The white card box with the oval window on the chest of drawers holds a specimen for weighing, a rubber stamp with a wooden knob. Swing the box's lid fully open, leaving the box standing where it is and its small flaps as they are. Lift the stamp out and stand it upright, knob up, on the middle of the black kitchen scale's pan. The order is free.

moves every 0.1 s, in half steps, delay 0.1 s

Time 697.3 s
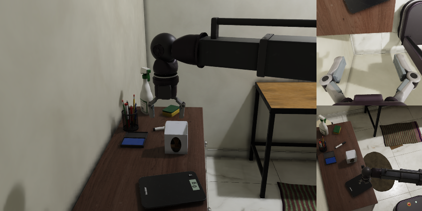C523 R501586435501600500599500489070e524538424

hold
R500500504504496500500
R502500510508490498500
R503498518514484499500
R503498524520480499500
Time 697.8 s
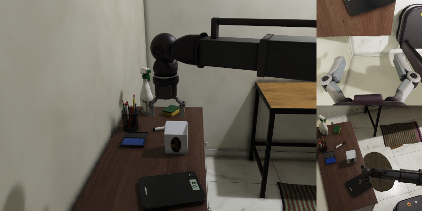C523 R502586437501600506600499496070e524538423

R503496528524476501500
R503494532524474501500
R504492536524474503500
R504490536524472505500
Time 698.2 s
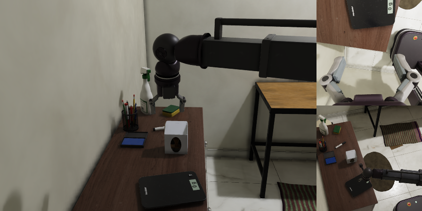C523 R502585444497597523599500515070e526538422

R504488536524470505500
R502486538524470505500
R502486542522470507500
R504484544520470509500
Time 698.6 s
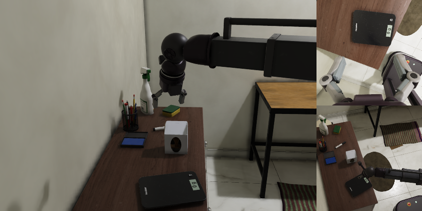C523 R503582452486592537593500537070e532538423

R506484546518470509500
R504484548516468509500
R504486552514466509500
R505488554512466509500
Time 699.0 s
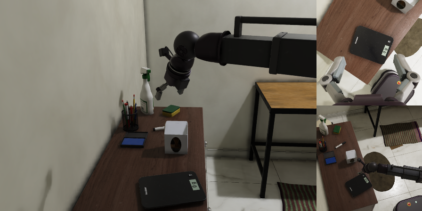C523 R504579463470586542581500558070e540538429

R505490556508466506500
R505494556504464504500
R505498556502462502500
R505500558500462500500
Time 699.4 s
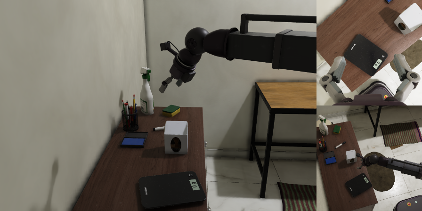C523 R505578475456583535563500578070e546538443

R505500558500462500500
R505500556500462500500
R507500554500464500500
R507500554502464500460
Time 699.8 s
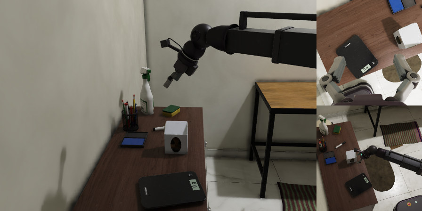C523 R506578487448583521539501592070e550538460

R505500554502462500460
R505500554500462500460
R506502552500464498460
R506502552500464498460
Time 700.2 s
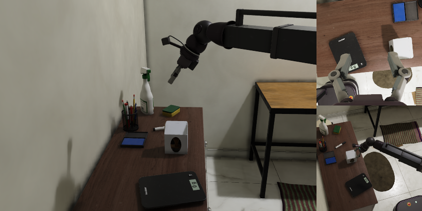C523 R507578499445583506512500599042e551538477

R506502552500462498460
R506502550500462498471
R506502550500462498500
R506502548500464498500
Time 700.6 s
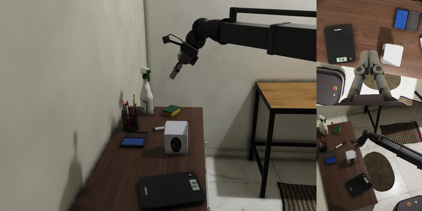C523 R509578510446584491483500599000e550538495

R508502546502464496500
R506502546502464496500
R506502546500464498500
R506504546500462498500
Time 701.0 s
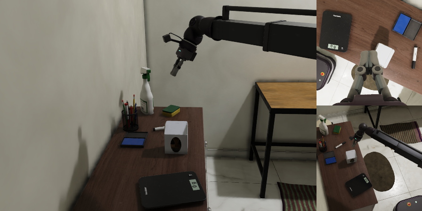C523 R510579520453585477457500590000e548537511

R506504546502462498500
R506504546502464496500
R506502544502464496500
R506500544502462498500
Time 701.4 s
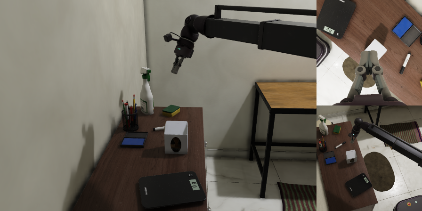C523 R511580530462586466434500575000e544538526

R506500542502462498500
R506502542502464498500
R506502542500464498500
R506502544500464498500
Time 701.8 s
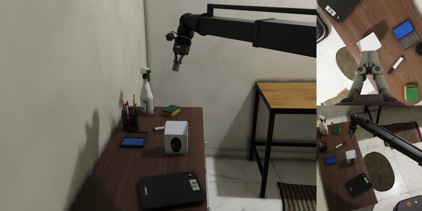C523 R513580540474587458415500553000e540537540

R506502544502462498500
R508502544502462498500
R506502540500464500500
R506500538500468500500
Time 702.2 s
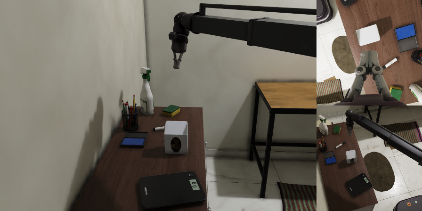C523 R514580549487587453404501528000e534538551

R505500532502472500500
R503500524502480502500
R503500514500488500500
R502500506
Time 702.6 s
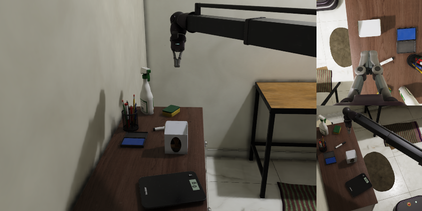C523 R515580555494588452401500512000e532537557

hold
hold
R500500500
R500502500
R500510500e502510500
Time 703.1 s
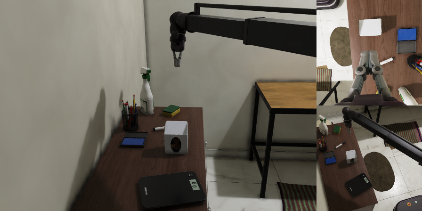C523 R515580555495588452401500512000e531538557

R500518500e502518500
R500528500e502528500
R500536500e500536500
R500544500e500542498
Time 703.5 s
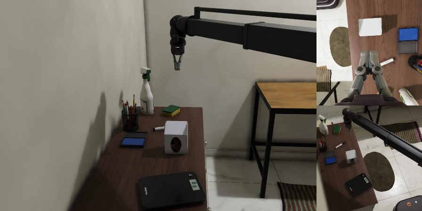C523 R515586555495588452401500512000e532543557

R500552502e500544496
R500558500e500544494
R500558500e500544494
R500554500e500544498
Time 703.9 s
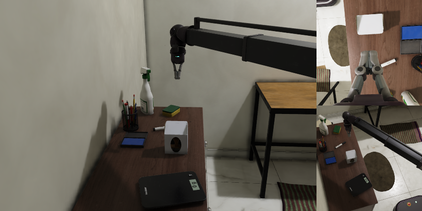C523 R515596555495588454401500512000e531553557

R500554500496500502500e502544500
R500554500e502544500
R500554500e500544500
R500554500e500544500
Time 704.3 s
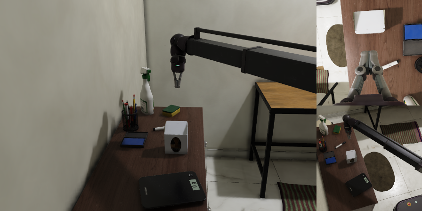C523 R515607555494588454401500512000e532563557

R500552500e500544500
R502554500e500544500
R502554500e500544500
R500552500e500544500
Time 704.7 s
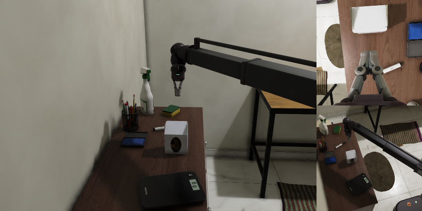C523 R515617555494588454401500512000e532573557

R500554500e498544500
R500554500e498544500
R500556500e498544498
R500554500e498544500
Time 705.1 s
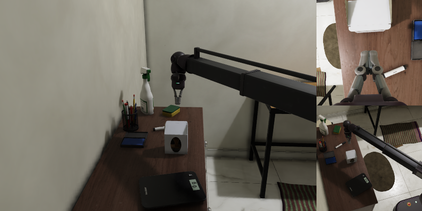C523 R515626555494588454401500512000e532583557

R500554500e500544500
R500554500e500544500
R500552500e500544500
R500554500e500544500
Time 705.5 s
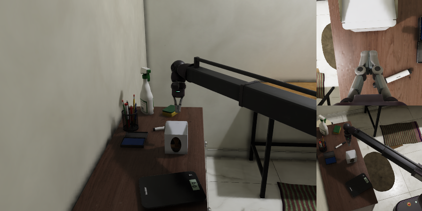C523 R515636555494588453401500512000e532593557

R500550500e500544502
R500544500e500544504
R500534500e500536506
R500520502e500522504
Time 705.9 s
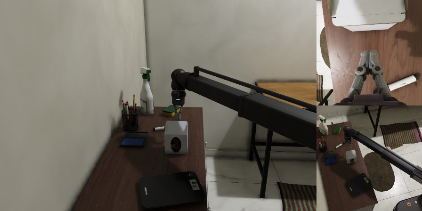C523 R515646555494588452401500512000e532603557

R500508500e500508502
hold
hold
R498498492
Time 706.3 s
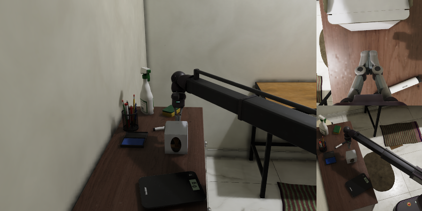C523 R515647555494588452401500512000e532604557

R497498482
R495498470498498500500
R496498464
R496496462496502504500
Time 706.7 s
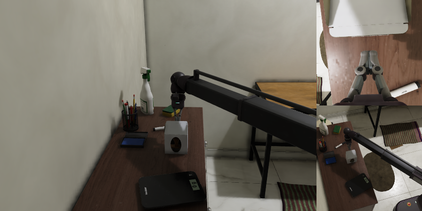C523 R514646549495587451401500511000e531604552

R496490464492504510500
R499484472487508515500
R501478482483512521500
R501472486479514523500
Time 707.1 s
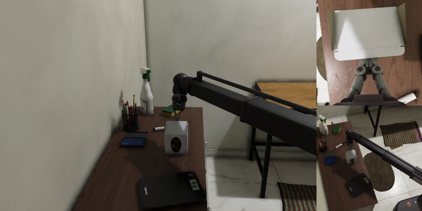C523 R513643543482581444402491517000e536604549

R501468482477516521500
R499468474479514519500
R498470466481512515500
R498474462483510511500
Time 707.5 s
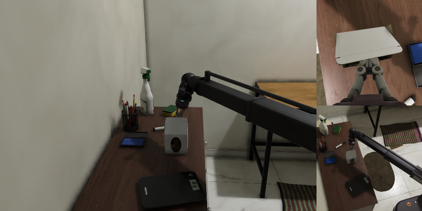C523 R513637537465568435406481530000e544604548

R498480460488506507500
R496486462492504504500
R496492464496502502500
R497498472498498500500
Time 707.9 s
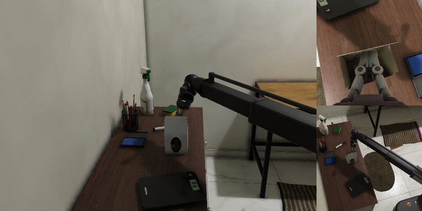C523 R512634529461562432408480534000e545604541

R497502480500498498500
R498510494506496494500
R500518506510494490500
R497526514517492487500
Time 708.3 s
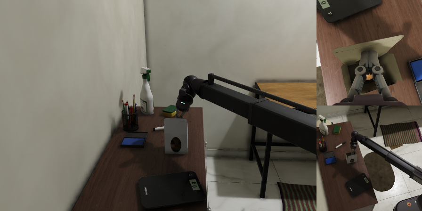C523 R512636527465566433407482531000e543604539

R497532516523490483540
R499534516525488481540
R499532514525486479540
R500528510525486479540
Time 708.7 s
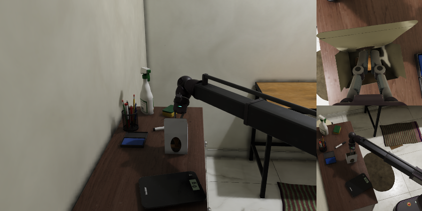C523 R512643530481580444402491520014e536604538

R500524506523488481533
R502516504517490487500
R502512502512492491500
R500508500506496494500
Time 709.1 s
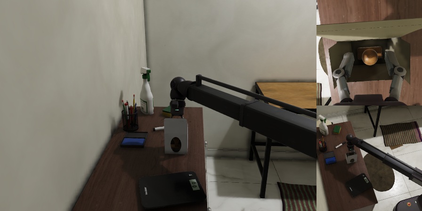C523 R512647531494589454401499512047e530604534

hold
hold
hold
R500504500
R500518500e500518500
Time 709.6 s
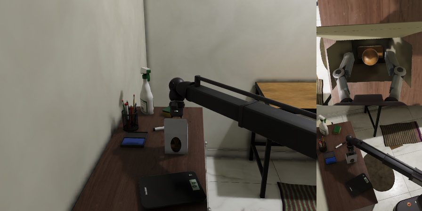C523 R512647531495589455401500511047e530604534

R500534500e500534500
R500544502e500542500
R500544500e500544500
R500532500e500532500
